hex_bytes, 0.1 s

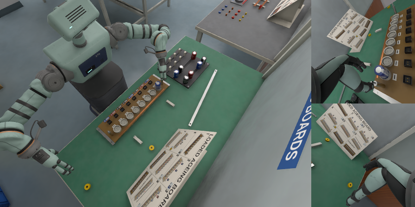R -382 601 65, 0 100 0, 77 0 -64, 81, tips 13 -10 103, 18 89 104, 3 90 105. L 14 705 557, 0 100 0, -26 0 97, 42, tips 12 -12 104, 21 -67 105, 5 -67 105. Base. Camera 832, -3 89 46, 100 3 0

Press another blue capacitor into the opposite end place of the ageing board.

8047FF7FE80080080000080080080080080080080080080071783C8177FF7FE6487418008008007F780D800800800800800800800
